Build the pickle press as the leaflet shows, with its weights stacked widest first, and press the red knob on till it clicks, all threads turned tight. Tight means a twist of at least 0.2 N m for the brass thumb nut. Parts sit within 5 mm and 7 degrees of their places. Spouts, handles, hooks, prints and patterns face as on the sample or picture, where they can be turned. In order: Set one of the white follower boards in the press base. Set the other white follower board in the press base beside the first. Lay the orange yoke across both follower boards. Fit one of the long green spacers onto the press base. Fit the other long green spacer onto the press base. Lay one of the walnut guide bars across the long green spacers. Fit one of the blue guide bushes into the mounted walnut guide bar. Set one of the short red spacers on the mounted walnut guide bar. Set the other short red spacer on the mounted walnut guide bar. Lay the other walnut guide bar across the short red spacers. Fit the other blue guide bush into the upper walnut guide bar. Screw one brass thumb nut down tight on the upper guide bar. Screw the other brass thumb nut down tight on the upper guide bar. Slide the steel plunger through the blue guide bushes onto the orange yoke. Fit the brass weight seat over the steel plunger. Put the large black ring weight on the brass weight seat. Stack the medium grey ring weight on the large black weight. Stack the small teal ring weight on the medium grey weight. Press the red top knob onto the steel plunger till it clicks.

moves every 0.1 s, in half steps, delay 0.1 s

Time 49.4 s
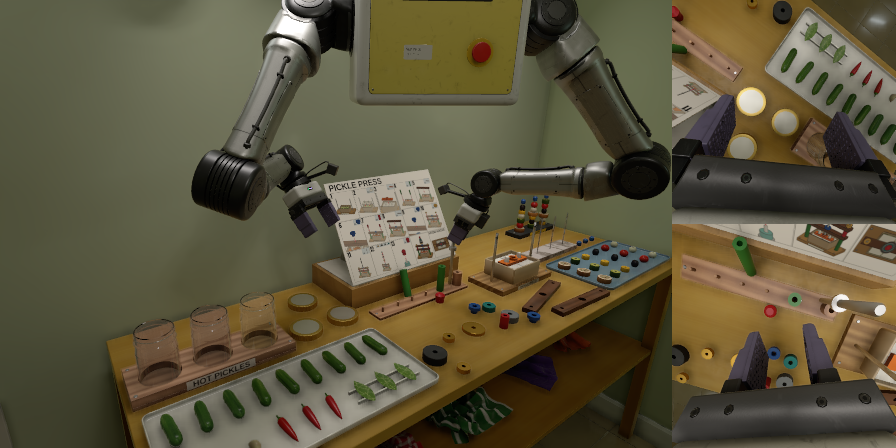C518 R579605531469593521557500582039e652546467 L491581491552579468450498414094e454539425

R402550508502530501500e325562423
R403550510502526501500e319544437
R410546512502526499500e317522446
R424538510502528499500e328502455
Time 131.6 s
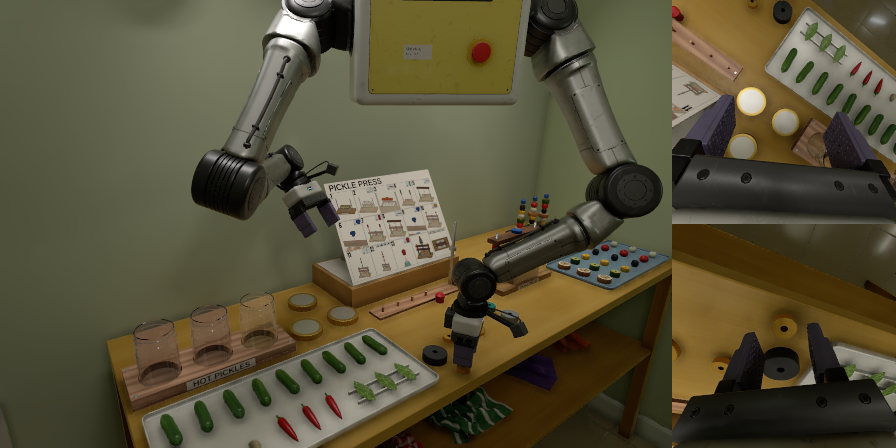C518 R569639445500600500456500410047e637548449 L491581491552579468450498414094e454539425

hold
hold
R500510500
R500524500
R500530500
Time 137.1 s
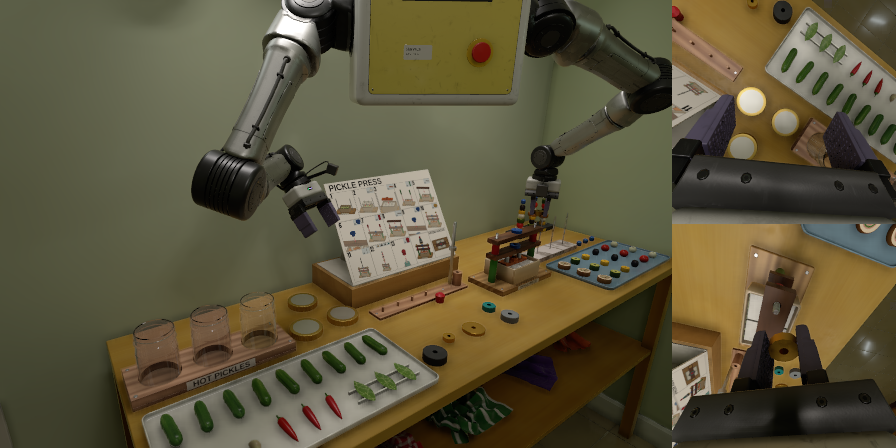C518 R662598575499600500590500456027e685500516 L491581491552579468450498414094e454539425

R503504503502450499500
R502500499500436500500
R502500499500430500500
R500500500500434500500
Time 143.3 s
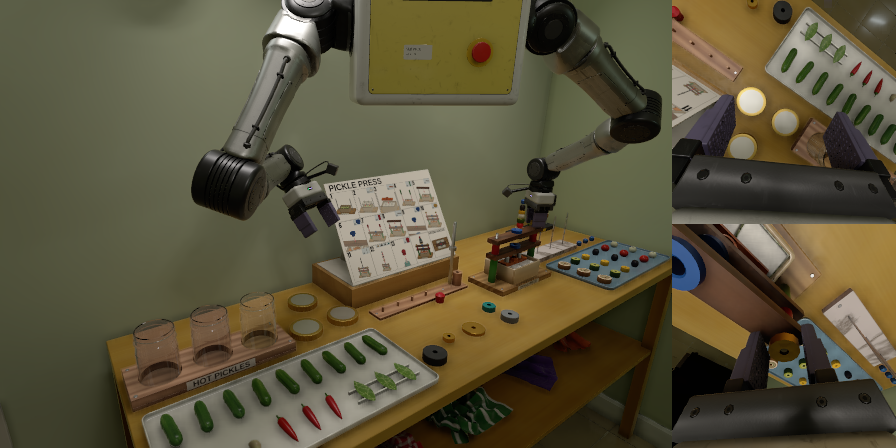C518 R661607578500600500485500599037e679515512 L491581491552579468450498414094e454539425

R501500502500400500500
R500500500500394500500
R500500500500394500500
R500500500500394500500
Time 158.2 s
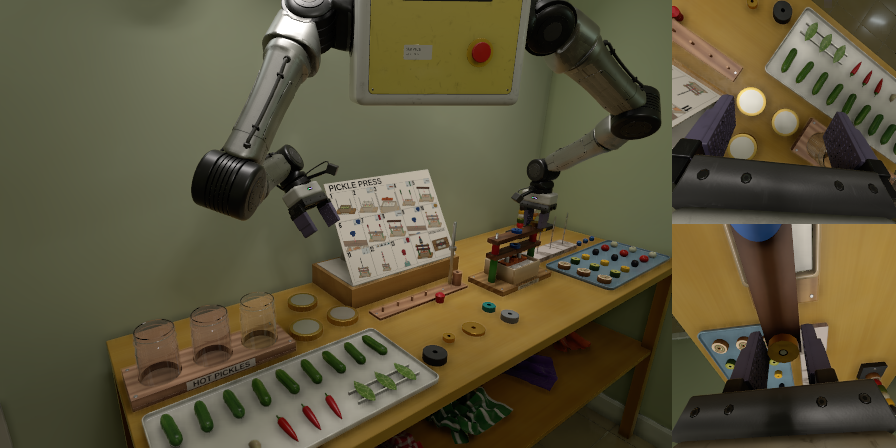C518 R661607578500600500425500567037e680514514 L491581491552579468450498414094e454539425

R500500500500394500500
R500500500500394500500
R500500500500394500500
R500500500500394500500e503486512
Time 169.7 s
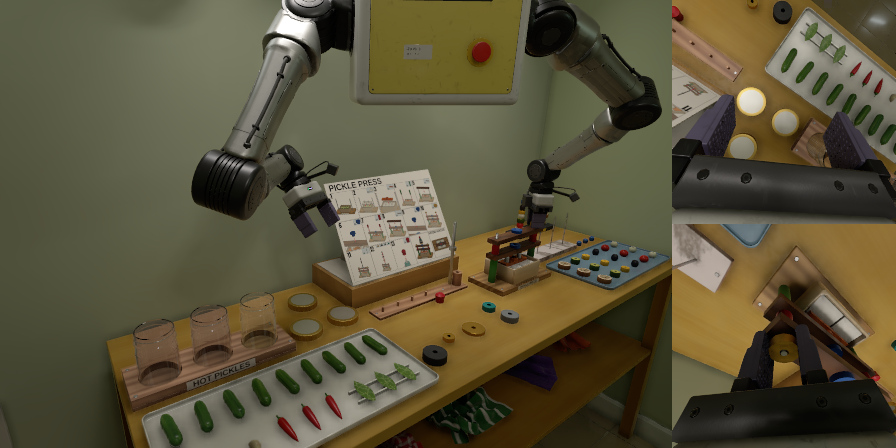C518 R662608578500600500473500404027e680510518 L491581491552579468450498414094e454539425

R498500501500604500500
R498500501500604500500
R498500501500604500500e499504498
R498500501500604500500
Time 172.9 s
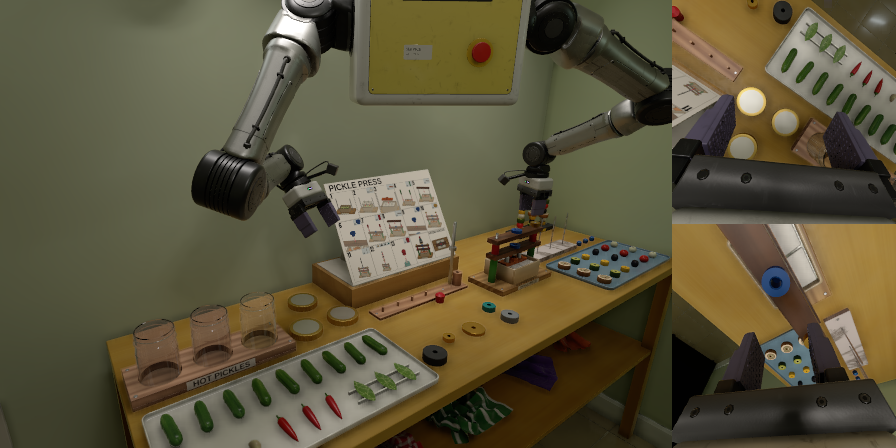C518 R647592562501600500472500596048e687503505 L491581491552579468450498414094e454539425

R426512420498472501500
R428522419501474502500
R429528421501476502500
R429530423498476501500
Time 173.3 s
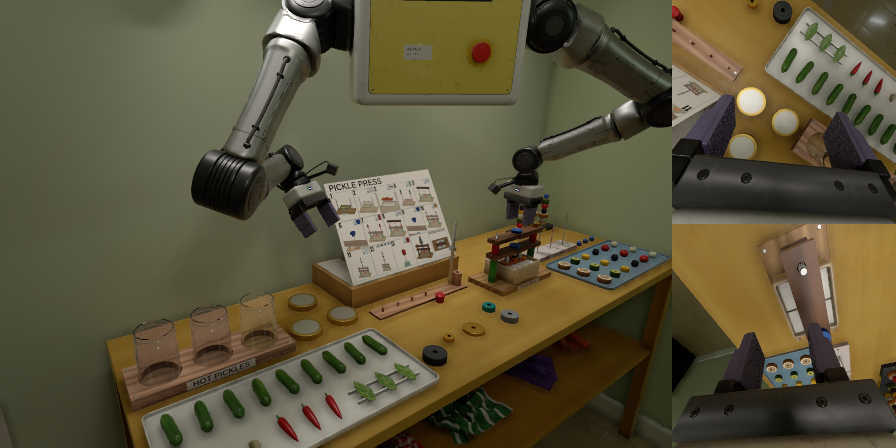C518 R631596545500600500454500589048e686507501 L491581491552579468450498414094e454539425

R430532425500474500500
R431534422500472500500
R431534422500472500500
R430532425500474500500e469550488
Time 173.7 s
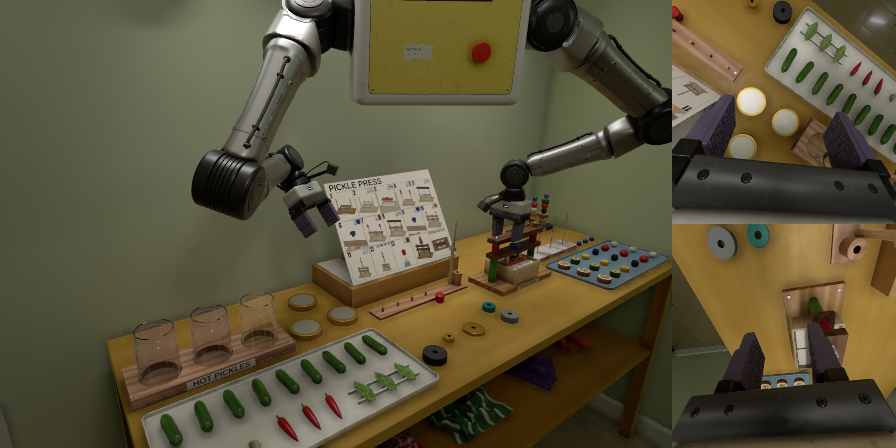C518 R616603528500600500436500577048e681518498 L491581491552579468450498414094e454539425

R431532422500474500500
R431532422500474500500
R431534422498474501500
R432536424498474501500
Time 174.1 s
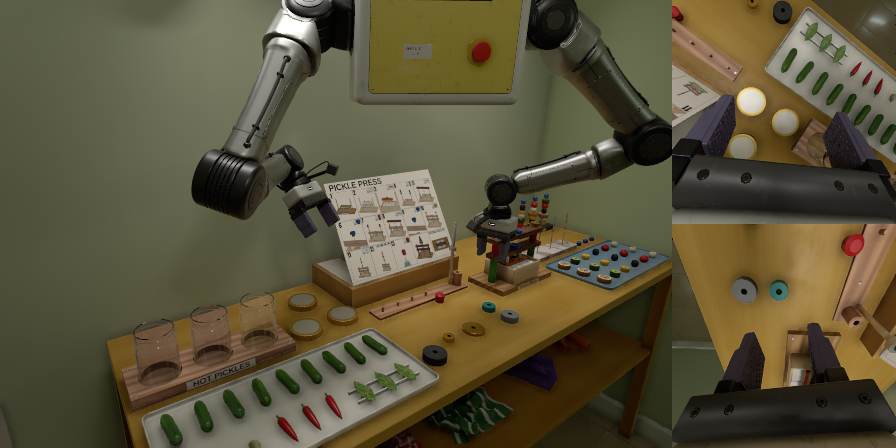C518 R600610510500600500422500563048e673530493 L491581491552579468450498414094e454539425

R432538426500474500500
R434544426500474500500e446554479
R435548428500474500500e444552481
R437550429500474500500e440550480
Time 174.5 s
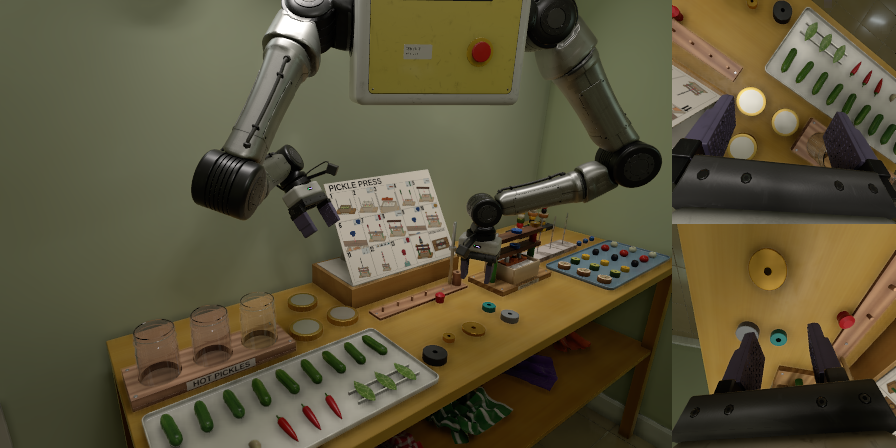C518 R586620494500600500411500546048e661542488 L491581491552579468450498414094e454539425

R437554429500472500500
R441558436500472500500
R445562441498474501500
R456556450498478501500
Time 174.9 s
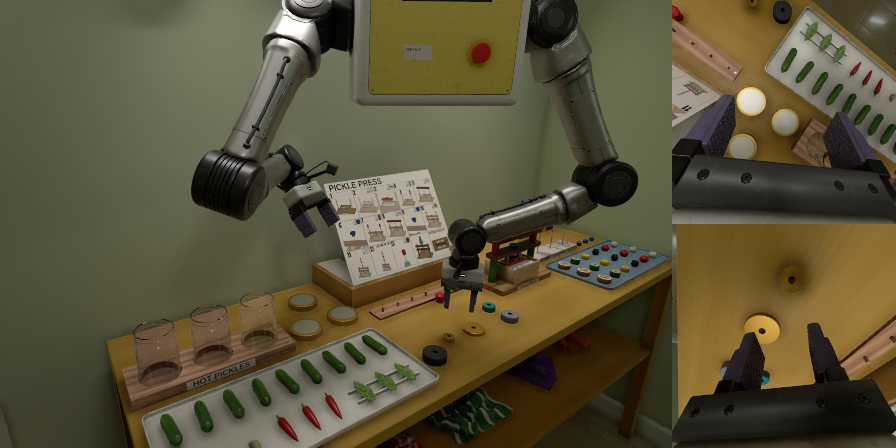C518 R572633480500600500404500527048e646552484 L491581491552579468450498414094e454540425

R471542467500484500500
R487526483500490500500
hold
hold
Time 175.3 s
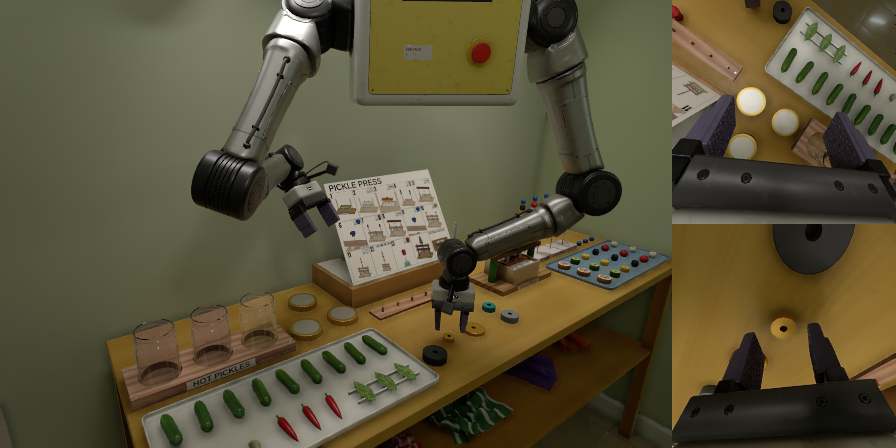C518 R568639475500600500402500518048e640555482 L491581491552579468450498414094e454539425

hold
R500500500
R500506500
R499518498e491502505
R499526498e487504506
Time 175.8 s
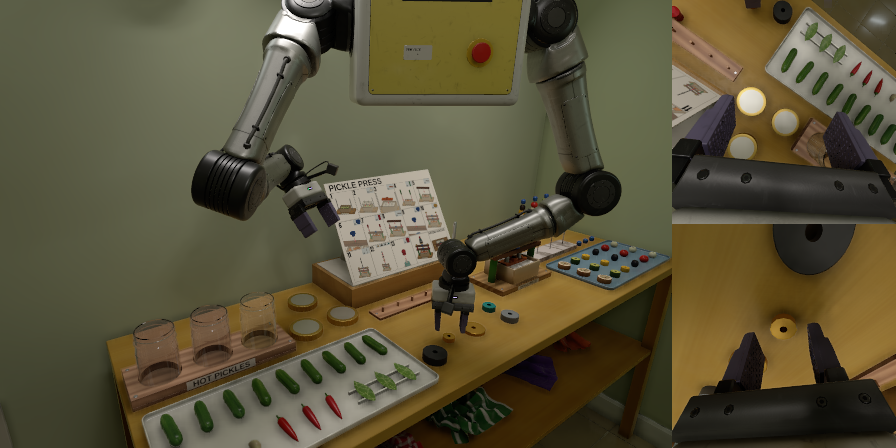C518 R568640475500600500402500518048e640555482 L491581491552579468450498414094e454539425

R500530500
R500528500
R500522500
R500514500
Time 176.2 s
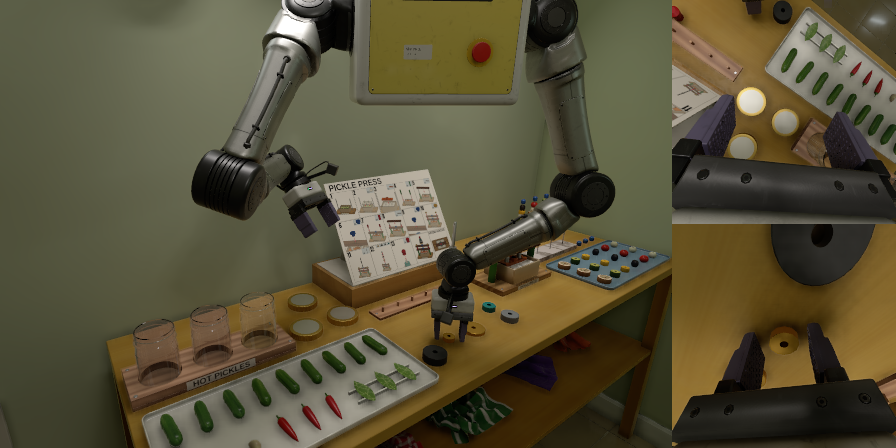C518 R568646475500600500402500518048e636556482 L491581491552579468450498414094e454539425

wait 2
R500500500500500500460
R502500499500500500460
R500500500500500500460
hold
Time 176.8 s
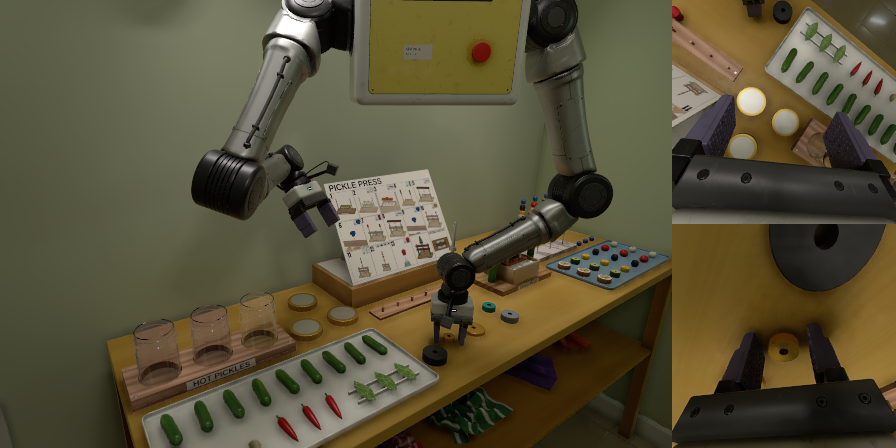C518 R568648475500600500402500518048e636556482 L491581491552579468450498414094e454539425

R500500500500500500460
R500500500500500500465
hold
hold
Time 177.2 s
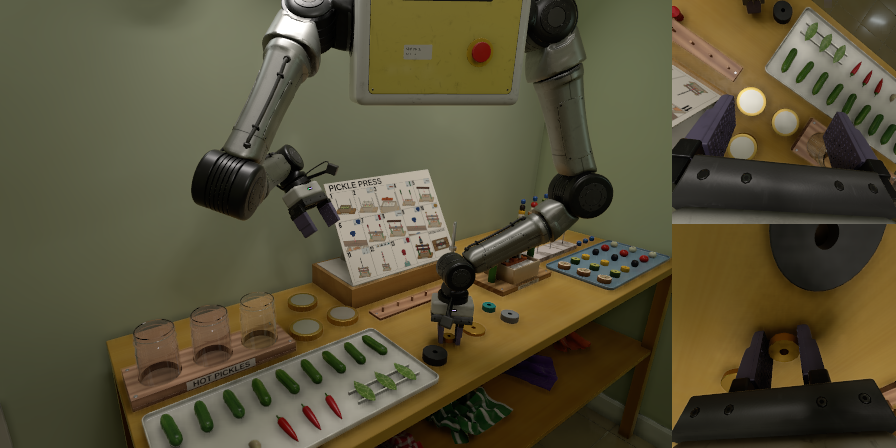C518 R568648475500600500402500518028e636556482 L491581491552579468450498414094e454539425

R500496500
R502482501
R506468507
R518462524
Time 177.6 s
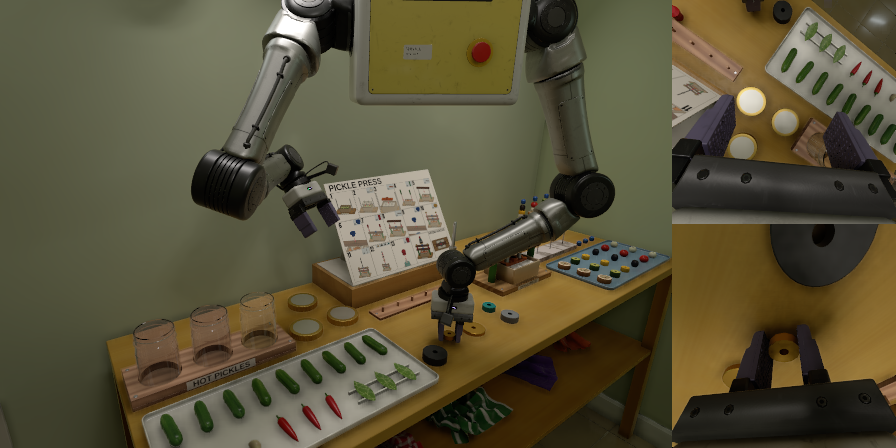C518 R569644475500600500402500518028e638555482 L491581491552579468450498414094e454539425

R529460541e544482529
R545456560e554474540
R553452572e561466544
R556452577e561460543
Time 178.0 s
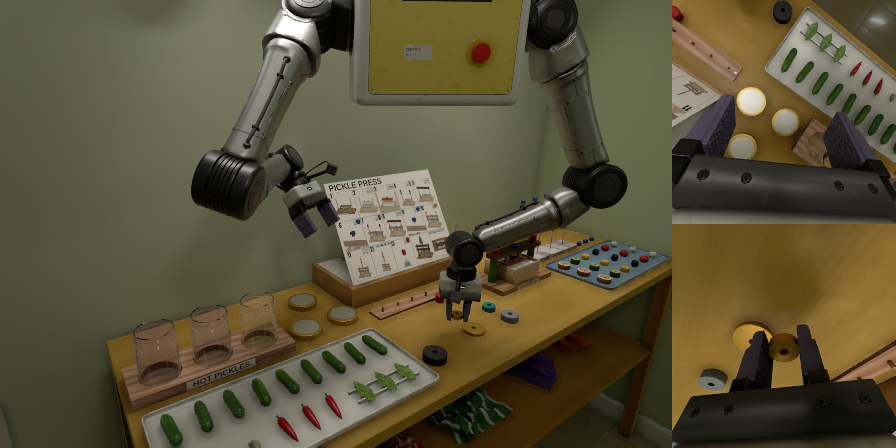C518 R578634487500600500402500518028e650550490 L491581491552579468450498414094e454539425

R554452578e558458541
R556452575e556454542
R556454577e554452540
R556452577e551448537
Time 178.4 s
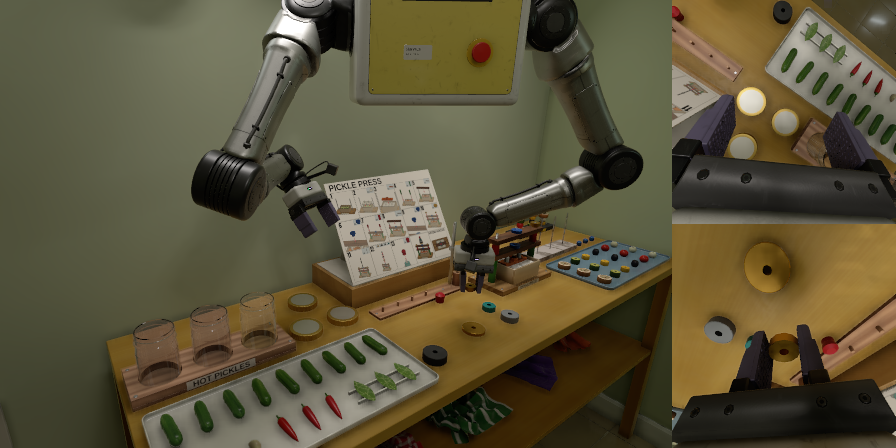C518 R590624504500600500402500518028e662540499 L491581491552579468450498413094e454539425

R556452575e548446534
R556452575e545446531
R554452578e542444529
R556452577e540444528
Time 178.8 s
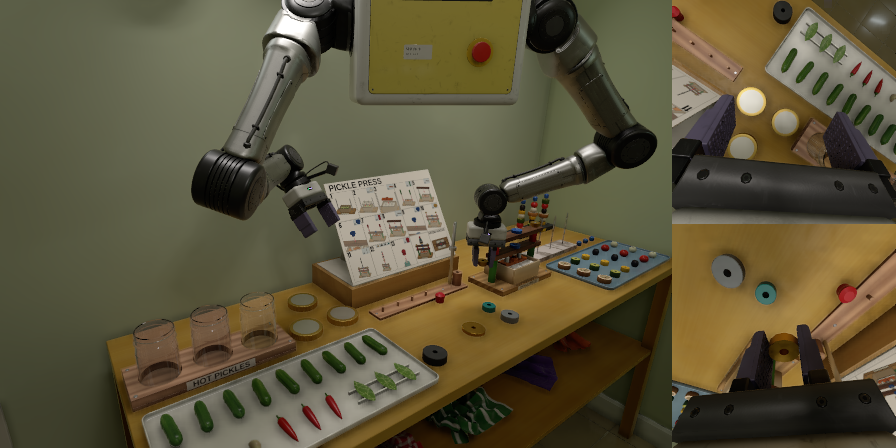C518 R602613521500600500402500518028e673527506 L491581491552579468450498413094e454539425

R556454577e537442525
R556454575
R554454578
R553460572
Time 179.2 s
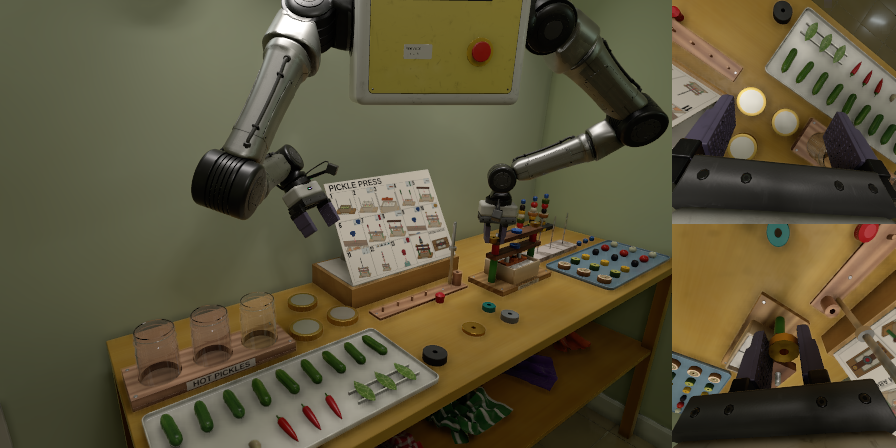C518 R615602538500600500402500518028e680515511 L491581491552579468450498413094e454539425

R546466564
R532484545
R521502529500496500500
R510506514500466500500
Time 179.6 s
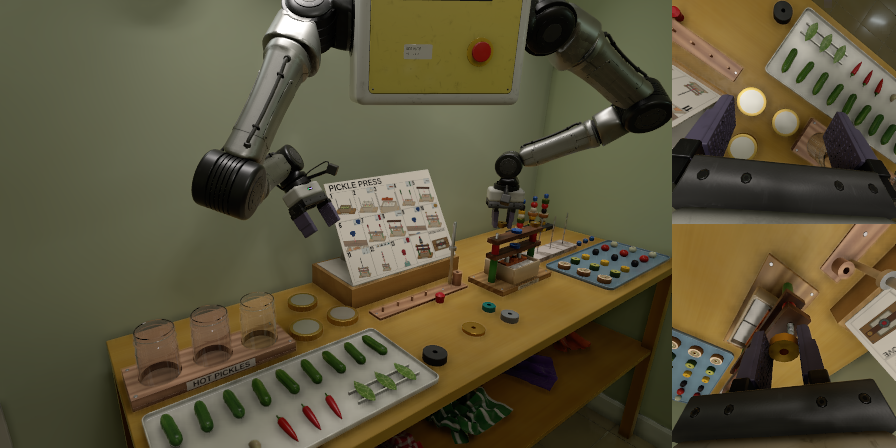C518 R622599549500600499402500517028e682510513 L491581491552579468450498414094e454539425

R503502503502432499500
R500500500502412499500
R499500498500402500500
R500500500500398500500e500486521
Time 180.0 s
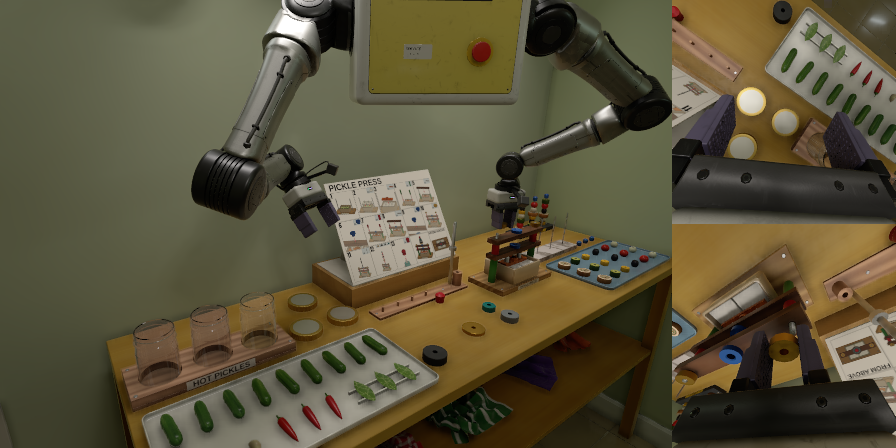C518 R623599549500600500410500457028e682508515 L491581491552579468450498414094e454539425

R500500500500398500500
R500498500500398500500
R499500498500396500500
R500500500500396500500
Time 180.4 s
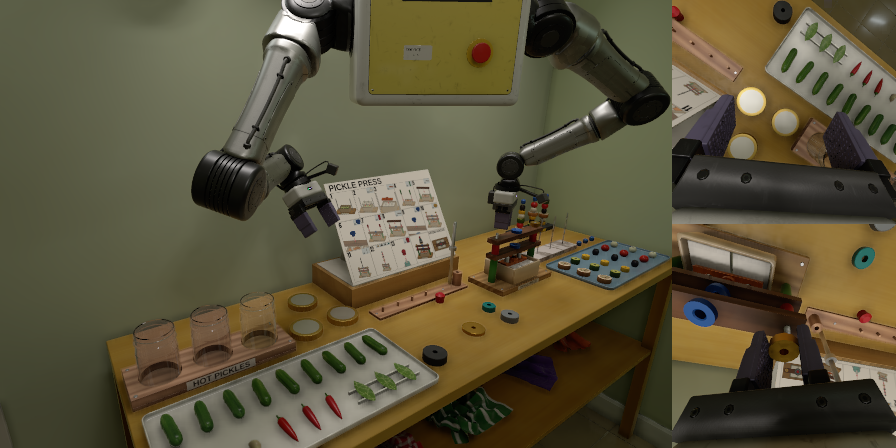C518 R623599549500600500467500406028e682505518 L491581491552579468450498414094e454540425

R500500500500398500500
R500500500500398500500e497486520
R500500500500396500500
R499498502500398500500
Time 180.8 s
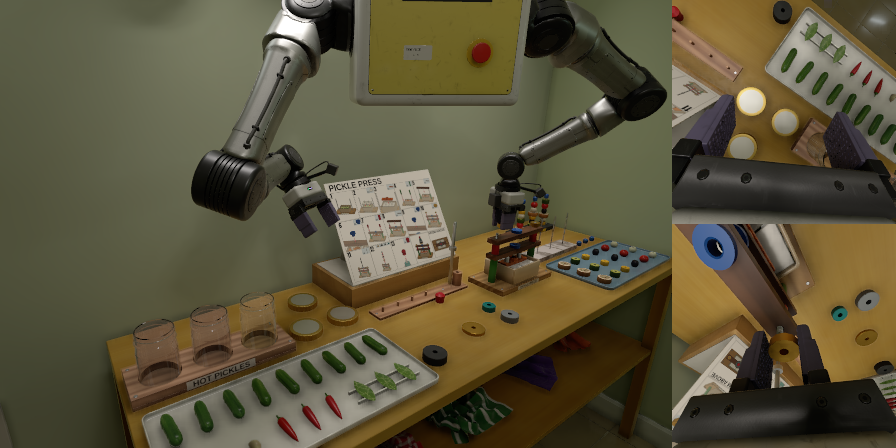C518 R623599549500600500543500410028e682502522 L491581491552579468450498414094e454540425

R500500500500398500500
R500500500500396500500
R500498500502396499500
R500498500502398499500e494482523
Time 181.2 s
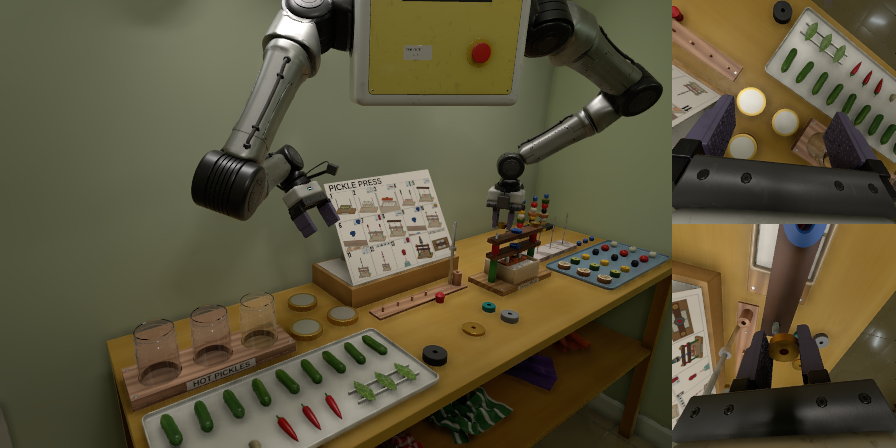C518 R623599549500600500594500467028e681500526 L491581491552579468450498414094e454540425

R499500498500398500500
R501500502500398500500
R500500500500396500500
R500500500500396500500
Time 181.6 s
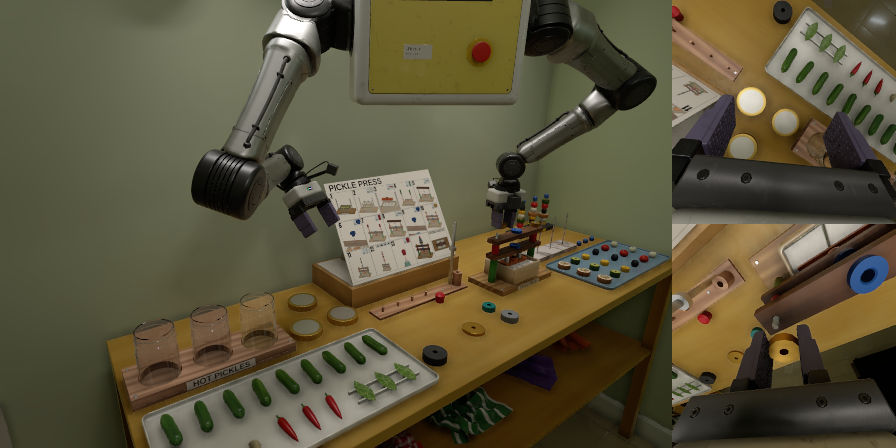C518 R623599549500600500590500543028e680497531 L491581491552579468450498414094e454539425

R500500500500400500500
R500500500500408500500
R500498500500420500500
R500498500500452500500
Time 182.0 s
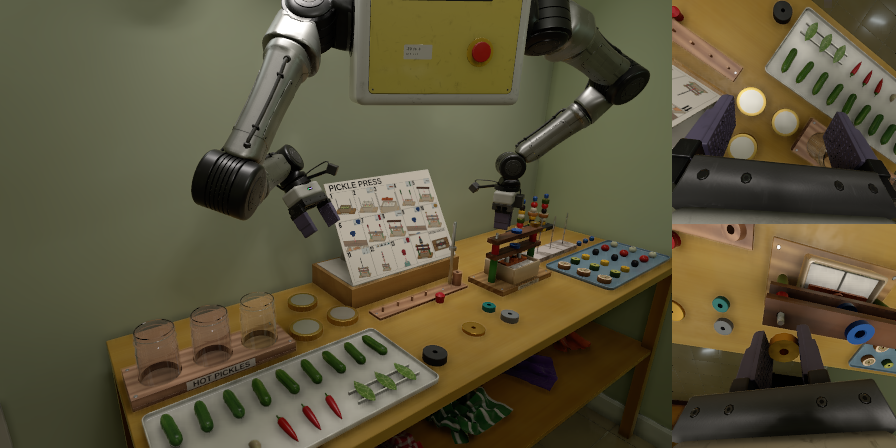C518 R623599549500600500541500591028e678493535 L491581491552579468450498414094e454539425

R500500500500484500500
hold
R500500500500500500500
R498500501
R493506504
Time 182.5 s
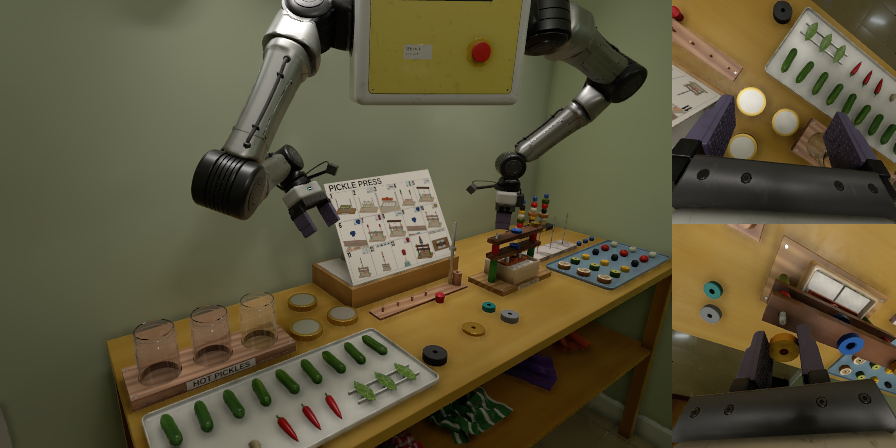C518 R623599549500600500534500594028e678493536 L491581491552579468450498414094e454539425

R485512506
R487514504
R492514502
R498514501
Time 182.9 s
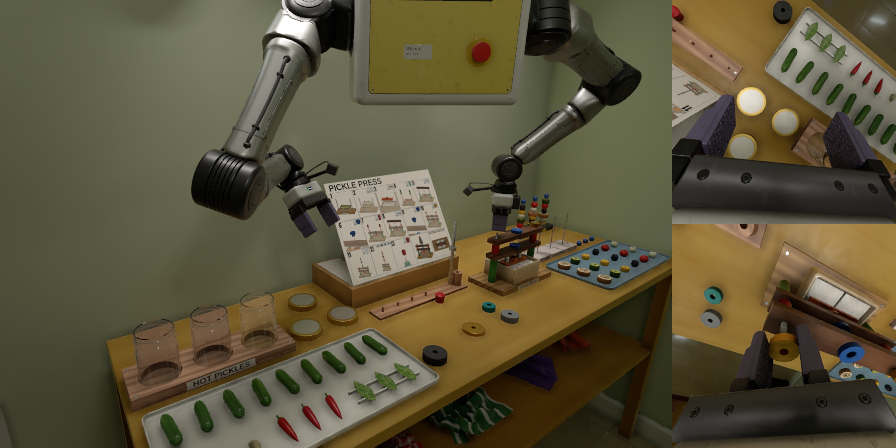C518 R620601550500600500534500594028e675496538 L491581491552579468450498414094e454539425

R501512502
R500510500
R500508500
R500506500
